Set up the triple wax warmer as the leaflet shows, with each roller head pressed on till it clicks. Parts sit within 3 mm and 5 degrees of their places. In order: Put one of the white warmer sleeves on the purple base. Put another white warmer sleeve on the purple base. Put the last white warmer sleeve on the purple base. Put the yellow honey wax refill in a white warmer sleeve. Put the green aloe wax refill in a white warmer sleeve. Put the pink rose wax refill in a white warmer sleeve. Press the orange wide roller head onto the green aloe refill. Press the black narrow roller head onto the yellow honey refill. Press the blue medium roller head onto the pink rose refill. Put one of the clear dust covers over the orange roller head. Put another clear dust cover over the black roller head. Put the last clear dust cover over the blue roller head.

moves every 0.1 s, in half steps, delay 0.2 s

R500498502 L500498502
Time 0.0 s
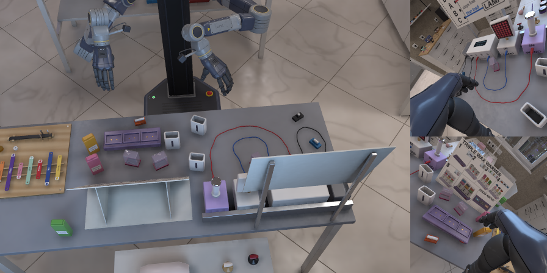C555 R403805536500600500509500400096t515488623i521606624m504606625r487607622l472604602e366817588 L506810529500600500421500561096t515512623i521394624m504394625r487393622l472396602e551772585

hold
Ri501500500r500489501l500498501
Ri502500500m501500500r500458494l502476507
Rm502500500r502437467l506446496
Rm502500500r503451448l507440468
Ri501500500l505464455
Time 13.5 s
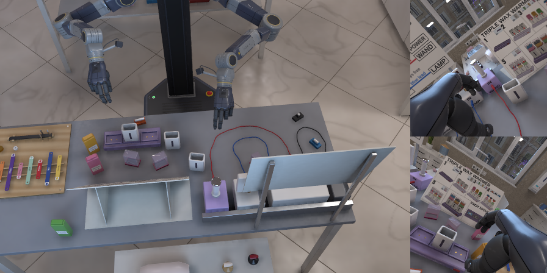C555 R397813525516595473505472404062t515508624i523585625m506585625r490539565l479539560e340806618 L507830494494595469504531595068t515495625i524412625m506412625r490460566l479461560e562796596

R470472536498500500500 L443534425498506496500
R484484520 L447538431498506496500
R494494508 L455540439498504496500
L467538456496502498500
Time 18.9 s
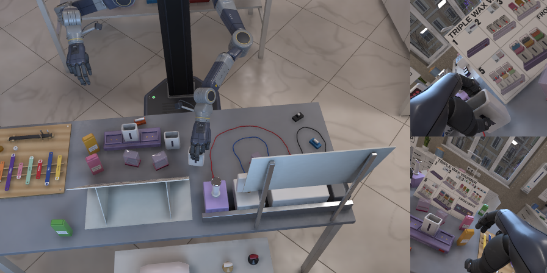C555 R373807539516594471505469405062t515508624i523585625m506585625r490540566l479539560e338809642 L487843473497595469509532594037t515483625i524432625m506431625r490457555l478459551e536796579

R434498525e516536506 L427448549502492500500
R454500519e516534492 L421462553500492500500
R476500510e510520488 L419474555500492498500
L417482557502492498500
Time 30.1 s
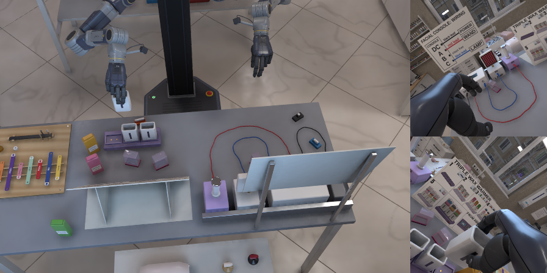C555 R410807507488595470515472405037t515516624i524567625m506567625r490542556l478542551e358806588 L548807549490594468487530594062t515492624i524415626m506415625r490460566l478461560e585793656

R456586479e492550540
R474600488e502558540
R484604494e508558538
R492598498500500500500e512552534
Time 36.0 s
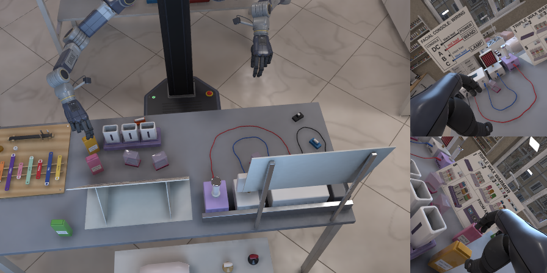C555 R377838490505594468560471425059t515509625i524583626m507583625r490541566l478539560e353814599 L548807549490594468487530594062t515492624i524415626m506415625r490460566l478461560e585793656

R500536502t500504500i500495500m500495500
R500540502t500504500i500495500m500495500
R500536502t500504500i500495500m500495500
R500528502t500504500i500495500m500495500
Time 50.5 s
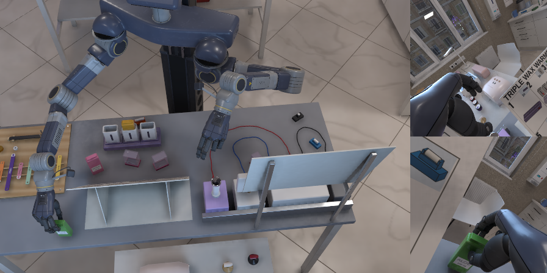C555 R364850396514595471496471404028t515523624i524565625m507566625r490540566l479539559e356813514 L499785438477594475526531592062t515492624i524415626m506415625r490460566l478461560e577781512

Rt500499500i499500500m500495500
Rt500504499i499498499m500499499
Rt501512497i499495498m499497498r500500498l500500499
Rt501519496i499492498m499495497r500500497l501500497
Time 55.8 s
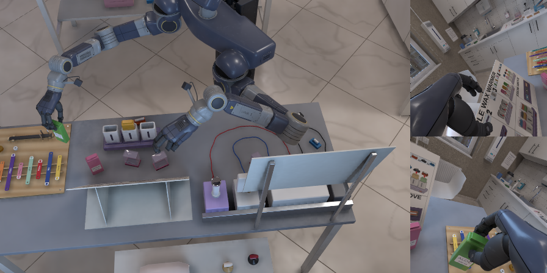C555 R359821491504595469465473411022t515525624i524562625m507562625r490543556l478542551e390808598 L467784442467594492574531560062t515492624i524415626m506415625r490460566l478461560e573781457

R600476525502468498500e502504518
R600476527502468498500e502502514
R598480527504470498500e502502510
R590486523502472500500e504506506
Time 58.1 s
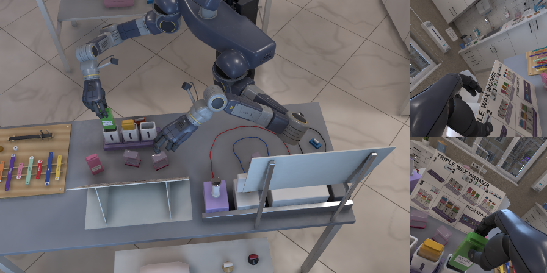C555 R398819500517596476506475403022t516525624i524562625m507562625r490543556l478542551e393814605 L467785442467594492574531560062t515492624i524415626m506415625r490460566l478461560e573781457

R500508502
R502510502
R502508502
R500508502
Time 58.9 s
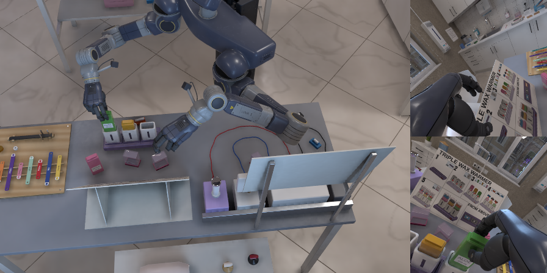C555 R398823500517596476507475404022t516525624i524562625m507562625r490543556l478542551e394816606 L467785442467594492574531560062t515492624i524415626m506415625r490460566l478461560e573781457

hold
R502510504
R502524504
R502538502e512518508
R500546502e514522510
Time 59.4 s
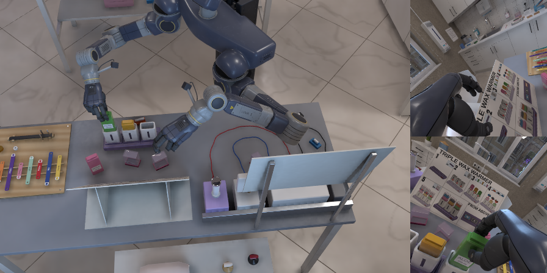C555 R398826500517596476507475404022t516525624i524562625m507562625r490543556l478542551e396818606 L467785442467594492574531560062t515492624i524415626m506415625r490460566l478461560e573781457

R500548502e518526508
R502548502e518526506
R502538502
R500526502
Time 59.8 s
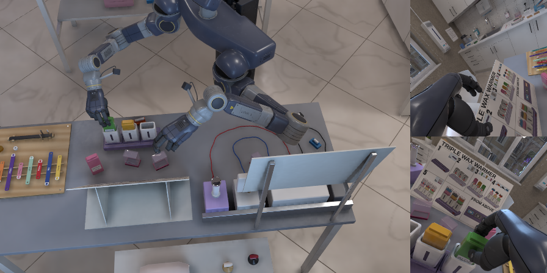C555 R398835500517596476507474404022t516525624i524562625m507562625r490543556l478542551e399824608 L467784442467594492574531560062t515492624i524415626m506415625r490460566l478461560e573781457

R500514502
hold
hold
hold
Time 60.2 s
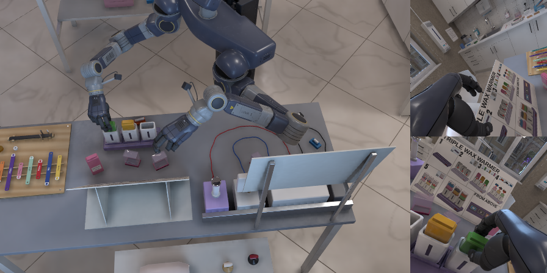C555 R398840500517595476507474404022t516525624i524562626m507562625r490543556l478542551e401826608 L467784442467594492574531560062t515492624i524415626m506415625r490460566l478461560e573781457

Rt500509498i499495499m499497499
R500498502t499500500i500499500m500499500
R500492504t500498500i500501500m500501500
R500484502t500498500i500503500m500503500
R502474502t500497500i500504500m500504500
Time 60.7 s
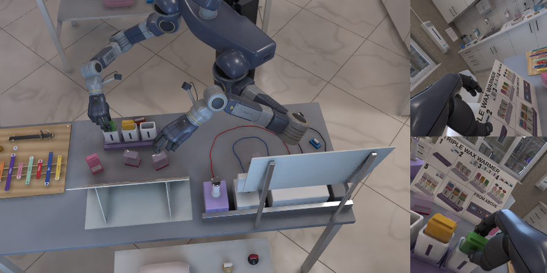C555 R398840500517596476507475404025t515523624i524563626m507563626r490543556l478542551e400825608 L467785442467594492574531560062t515492624i524415626m506415625r490460566l478461560e573781457

R502466502t500494500i500510500m500510500r500499502l500499501
R500450498498498502500t500488500i500516500m500516500r500498504l501498505
R496438486498492506500t500492500r500499503l500499503
R485446456498484512500r500499506l501498503e463448450
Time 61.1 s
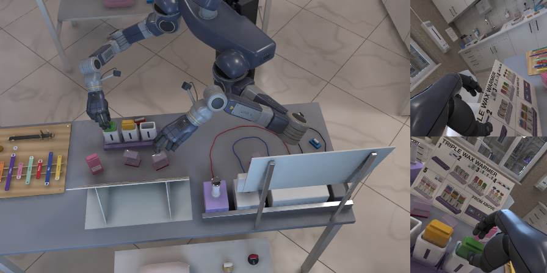C555 R398832500517596476507474404043t515516624i524574626m507574626r490542558l478541553e398822607 L467785442467594492574531560062t515492624i524415626m506415625r490460566l478461560e573781457

R475464428496478516500l501498503e467446428
R469482414494476518500r500499505e479456416
R467496412492476518500r500500502e491468412
R469510414490476518500r500500502l500500501e503478414
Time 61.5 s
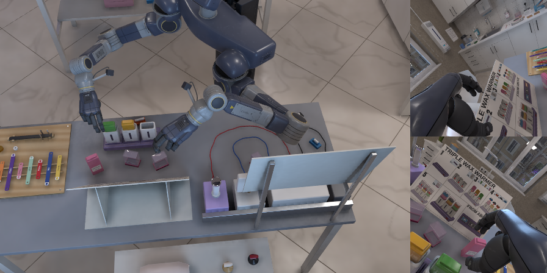C555 R391824483509596475528473408054t515512624i524581626m507582626r490540565l479538558e391811592 L467785442467594492574530560062t515492624i524415626m506415625r490460566l478461560e573781457

R471524420490476516500r500500501e511484418
R477542440490480516500l500501501
R484552462490484514500
R492548484492488508500l500501501
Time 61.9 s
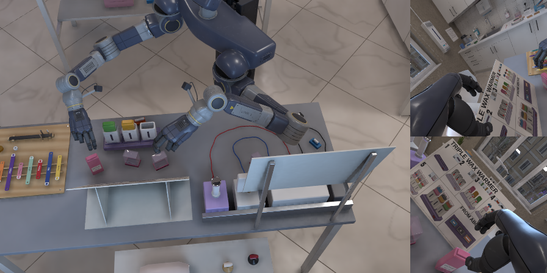C555 R386831467502595470546472416054t515512624i524581626m507582626r490540566l478539559e393807575 L467785441467594492574530560062t515492624i524415626m506415625r490460566l478461560e573781457

R496534498496494504500
R500516504
hold
hold
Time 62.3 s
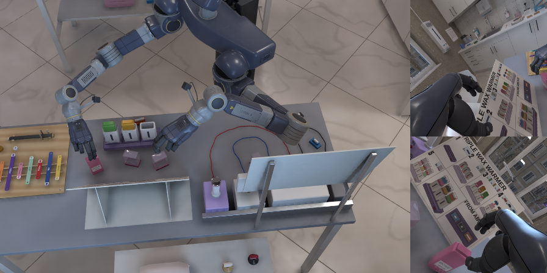C555 R385837465501595467550471419054t515512624i524581626m507582626r490540566l478539559e395810572 L467785442467594492574531560062t515492624i524415626m506415625r490460566l478461560e573781457

R500500502
Rt500504500i500496500m500495500
R500506502t500505500i500495500
R498516504t500505500i500494500m500495500
R498526504t500504500i500494500m500495500
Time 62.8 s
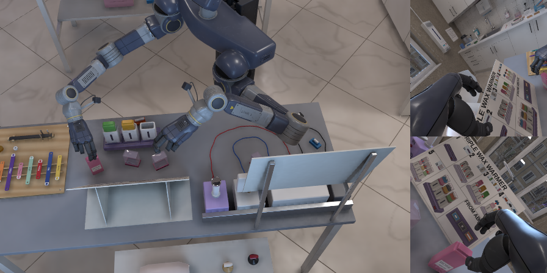C555 R385838465501595467550471418048t515515624i524578626m507578626r490540566l478539559e395811572 L467785442467594492574531560062t515492624i524415626m506415625r490460566l478461560e573781457

R498534502t500504500i500494500m500494500
R500538502t500504500i500493500m500494500
R502538502t500504500i500493500m500494500
R502528504t499504500i500493500m500494500
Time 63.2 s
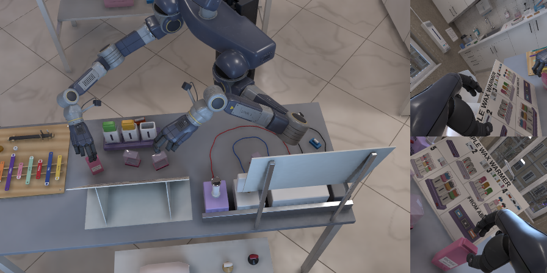C555 R384845465501595467550471418036t516520624i524570626m507571626r490540566l478539559e397814572 L467785442467594492574531560062t515492624i524415626m506415625r490460566l478461560e573781457

R502518504t499504500i500493500m500494500e502502500
Rt500505500i500493500m500494500
R500502502t500501500m500494500
R500500502t500502500i500496499m500499500
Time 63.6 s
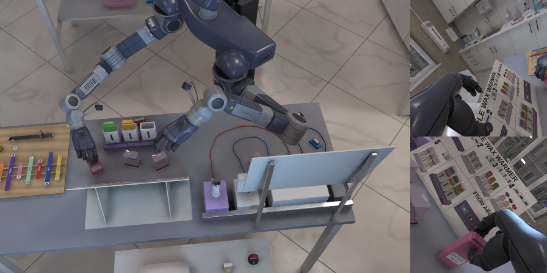C555 R384850465501595467550471418025t515523625i524563626m507564626r490540566l478539559e398815572 L467785442467594492574531560062t515492624i524415626m506415625r490460566l478461560e573781457

Rt501509498i499494498m499497498r500500499l501500499
Rt502516496i499492497m499495497r500500497l501500497
Rt502520494i498490496m499492496
Rt502519495r500500497l501500497
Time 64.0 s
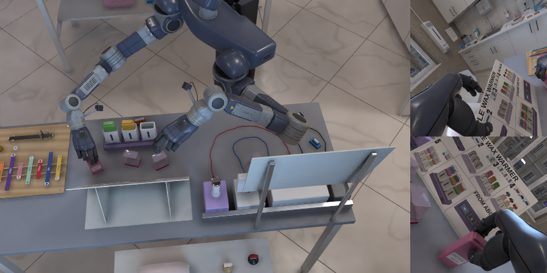C555 R384850465501595467550471418023t515524625i524561626m506562625r490540566l479539559e398815572 L467785442467594492574531560062t515492624i524415626m506415625r490460566l478461560e573781457

Rr500500497
Rl500500498
Rm500493497r500500497l500500498
hold
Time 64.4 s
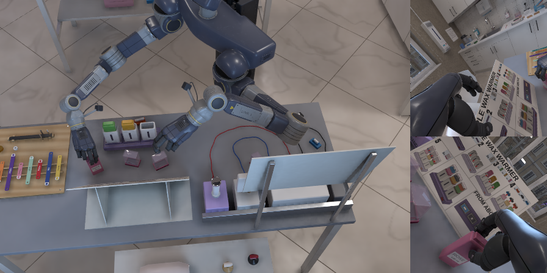C555 R384850465501595468550472418022t515525624i524561626m506562625r490540561l479540554e398815572 L467785442467594492574531560062t515492624i524415626m506415625r490460566l478461560e573781457

Rr500501497l500501498
R500496502
R502484502
R502464504r500501498l500501499
R506438508498504500500
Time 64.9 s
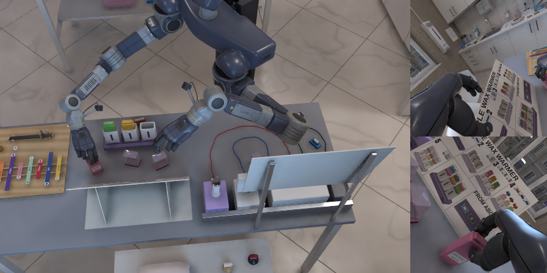C555 R384848465501595468550471418022t515524624i524561626m506562625r490541558l478541552e398815572 L467785442467594493574530560062t515492624i524415626m506415625r490460566l478461560e573781457

R512418512500510500500
R526408522502512502500r500502499l500501499e476470528
R540406532502512502500e474468536
R552412539500514500500e478474540
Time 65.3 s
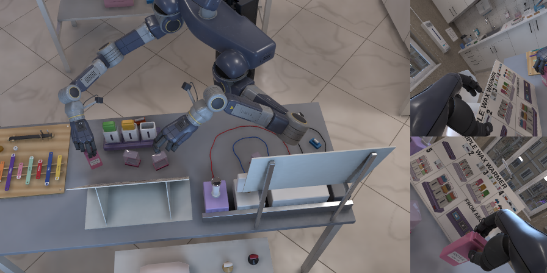C555 R387833468498595468545472415022t515524624i524561626m506562625r490542556l478542551e394810577 L467785442467594493574530560062t515492624i524415626m506415625r490460566l478461560e573781457

R563422547500514500500
R571434553502514500500
R577444555502512498500
R579450559502512498500e488478532
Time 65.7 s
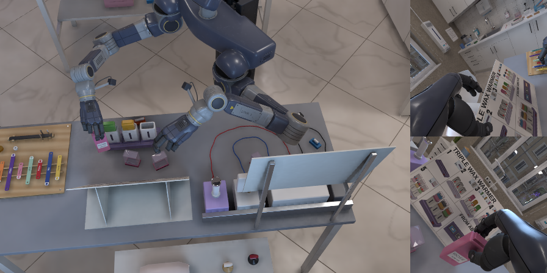C555 R400815477494595469536473411022t515524624i524561626m506562625r490543556l478542551e390805586 L467785442467594493574530560062t515492624i524415626m506415625r490460566l478461560e573781457

R581456561502514500500e488472528
R585466563502514500500e492474518
R587474563502514500500e494478510
R587490563504514498500e496484502
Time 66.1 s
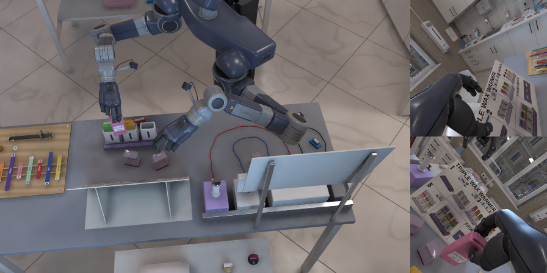C555 R420806492490595471526474407022t515524624i524561626m506562625r490543556l478542551e387801592 L467785442467594493574530560062t515492624i524415626m506415625r490460566l478461560e573781457

R583510561504512498500e498490500
R563538547502512500500e502510502
R538558530502510500500e506528506
R520554516502506498500e508532508
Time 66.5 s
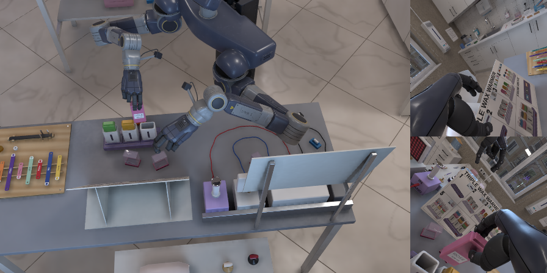C555 R436811503487596473516475404022t515524624i524561625m506562625r490543556l478542551e387799593 L467785442467594492574531560062t515492624i524415626m506415625r490460566l478461560e573781457

R508536506e508524508
R502518502500502500500e504512504
hold
R502498504
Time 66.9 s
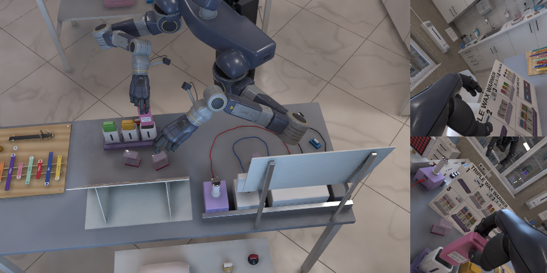C555 R437818504488596474514476404022t515524624i524561625m506562625r490543556l478542551e389805595 L467785442467594492574530560062t515492624i524415626m506415625r490460566l478461560e573781457

hold
hold
R500502502
R500506502
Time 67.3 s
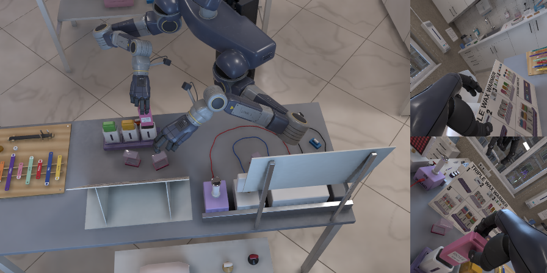C555 R437818505487596474514476404022t515524624i524561625m506562625r490543556l478542551e389805595 L467785442467594492574531560062t515492624i524415626m506415625r490460566l478461560e573781457

R500508502t501519495m500494498
R500508502500502500500
R500508502
R500508502500500500500
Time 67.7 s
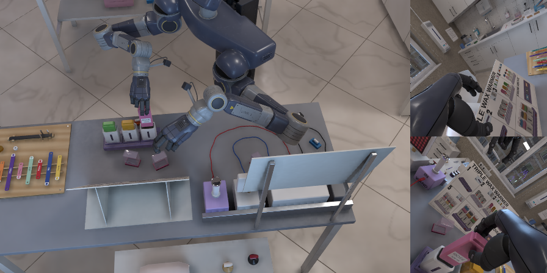C555 R437820504487596474513476404022t514525624i524561625m506562625r490543556l478542551e389806595 L467785442467594492574531560062t515492624i524415626m506415625r490460566l478461560e573781457

R500508504
R500510504
R502510502
R502508502
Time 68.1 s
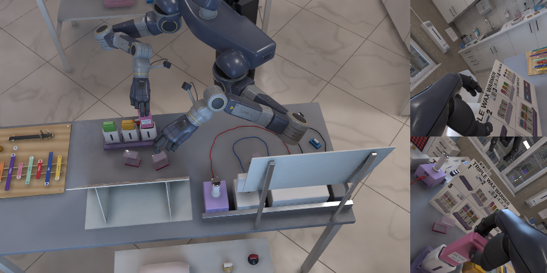C555 R437822504487596474513476404022t514525624i524561625m506562625r490543556l478542551e390808596 L467785442467594492574531560062t515492624i524415626m506415625r490460566l478461560e573781457

hold
R500500504
hold
hold
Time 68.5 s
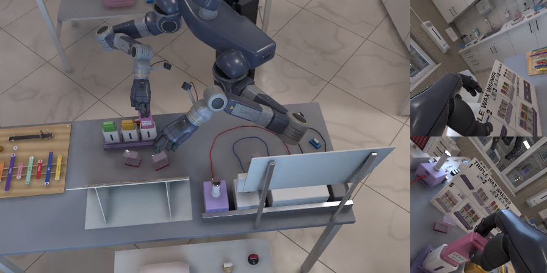C555 R437823504487596474513476404022t514525624i524561625m506562625r490543556l478542551e390809597 L467785442467594492574531560062t515492624i524415626m506415625r490460566l478461560e573781457

R500510502
R500524502
R500538502
R500546504
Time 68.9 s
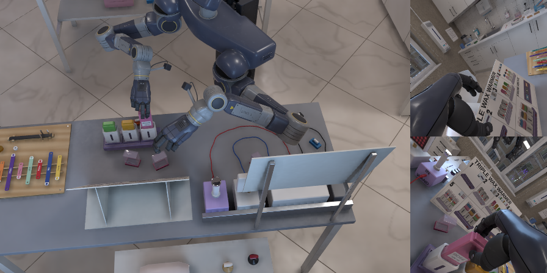C555 R437826504487596474513476404022t514525624i524561625m506562625r490543556l478542551e391811598 L467785442467594492574531560062t515492624i524415626m506415625r490460566l478461560e573781457

R502550504e514526524
R502548502
R500540502t503519495
R500528504
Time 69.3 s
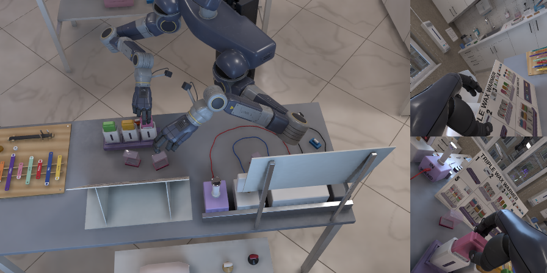C555 R437837504487596474513476404022t514525624i524561625m506562625r490543556l478542551e394817603 L467785442467594492574531560062t515492624i524415626m506415625r490460566l478461560e573781457

R500512504
hold
hold
Rt502514497i499492498m500495498
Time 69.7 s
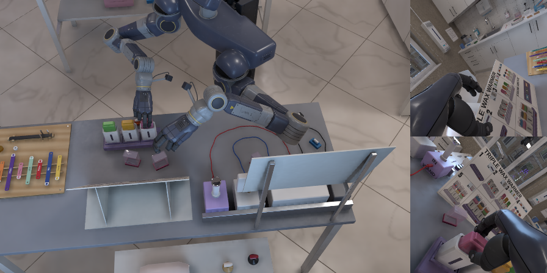C555 R437840504487596474513476404022t514525624i524561626m507562625r490543556l478542551e396819604 L467785442467594492574531560062t515492624i524415626m506415625r490460566l478461560e573781457

R502498502t501505499i500497499m500498499
R502492502t500499500i500501500m500501500
R502484502t500498500i500502500m500502500
R500476502t500497500i499503500m500503500
R500468504t500496500i500504500m500504500
R500452506502498500500t500490500i500515500m500513500r500498504l501498503
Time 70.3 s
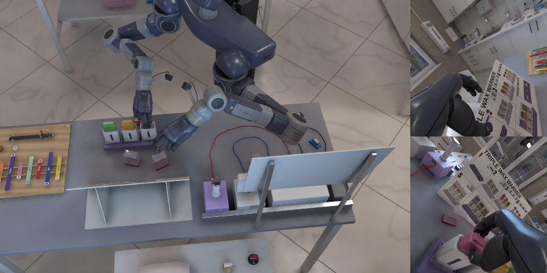C555 R437838504487596474513476404027t514522624i524563626m507564625r490543556l478542551e395818603 L467785442467594492574530560062t515492624i524415626m506415625r490460566l478461560e573781457

R496440512504498498500t501490500i500517500m500515500r500499504l501497504
R480450538508494496500t501494500m500512500r500498507l500499504
R465472564512490496500t501499500r500499504l500499502e493466578
R457500579512490494500r499500503l500500502e513484602
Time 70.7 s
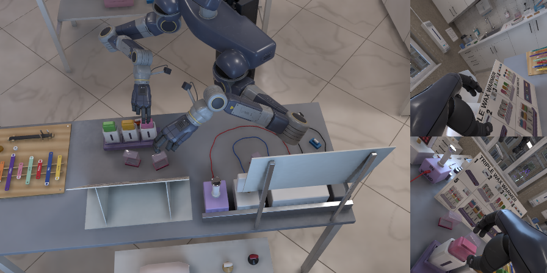C555 R436828506489597476514478403051t515512624i524579626m507578625r490542559l479540554e391811603 L467785442467594492574531560062t515492624i524415626m506415625r490460566l478461560e573781457

R457524577512490494500r500500502e531504604
R467552560514490494500r500500502l500500502
R476576542516490494500r500500502
R482588528516490496500r500500502l500500502
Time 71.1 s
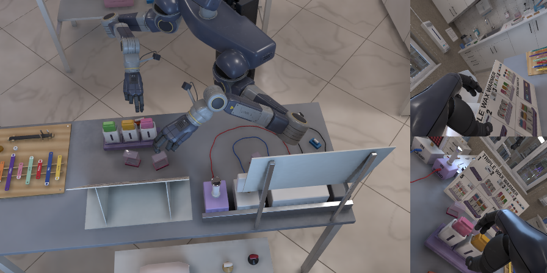C555 R426832524495599486522488403054t515512624i524581626m507581625r490541564l478540557e397811624 L467784442467594492574531560062t515492624i524415626m506415625r490460566l478461560e573781457

R488588516514490496500
R494582510512490496500l501500501e512516504
R498570506510492498500
R500548504506494500500l501499501
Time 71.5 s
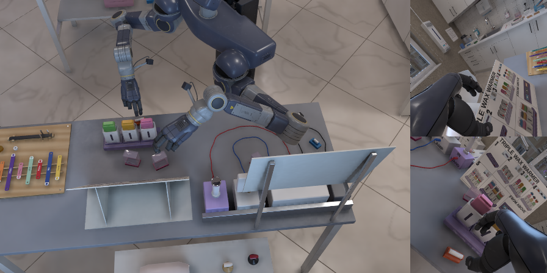C555 R424851528499600497529497404054t515512624i524581626m507581625r490541566l478540559e402816629 L467785442467594492574530560062t515492624i524415626m506415625r490460566l478461560e573781457

R502530502
R502514502502500500500
hold
hold
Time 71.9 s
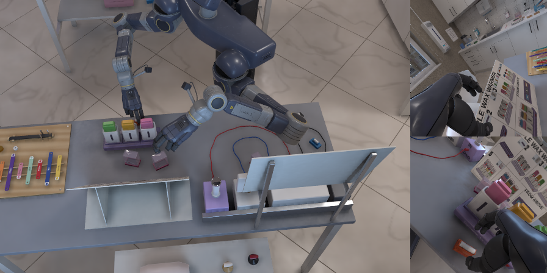C555 R424859529500600500532500405054t515512624i524581626m507581625r490541566l479539560e403818629 L467785442467594492574531560062t515492624i524415626m506415625r490460566l478461560e573781457

R500500500
hold
Rt500504500i500496500m500496500
R500506502t500505500i500495500m500495500
R500514502t500505500i500495500m500495500
R498526502498500500500t500504500i500494500m500495500
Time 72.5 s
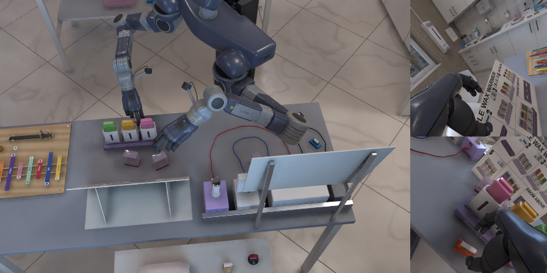C555 R424859528500600500532500405050t515514624i524579626m507579625r490541566l479539560e403818628 L467785442467594492574531560062t515492624i524415626m506415625r490460566l478461560e573781457

R498534500t500504500i500494500m500495500
R500536500t500504500i500494500m500495500
R500534502t500504500i500494500m500495500
R500528502t500504500i500494500m500495500
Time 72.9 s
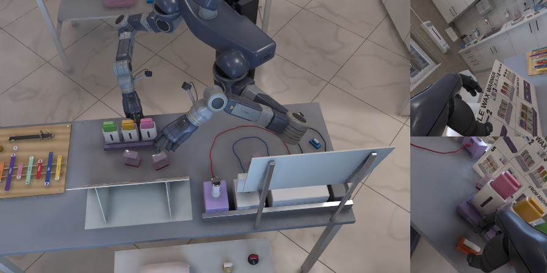C555 R423867528500600500532500405036t515520624i524571626m507572625r490541566l479539560e406821629 L467785442467594492574531560062t515492624i524415626m506415625r490460566l478461560e573781457

R502518502t500504500i500494500m500495500
R502508502t500505500i500494500m500495500
Rt500505500i500494500m500495500
Rt499500500i500499500m500495500
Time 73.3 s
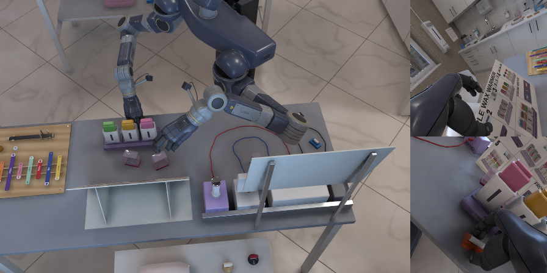C555 R423871528500600499532500405025t515525625i524564626m507565625r490541566l479539560e407823629 L467785442467594492574531560062t515492624i524415626m506415625r490460566l478461560e573781457

R500500502t500502500i499497499m500499500
R500500502t501513497i499492498m499496498r500500498l500501499
Rt502525493i498488496m499492496r500500497l500500497
Rt503531488i497485494m499488494
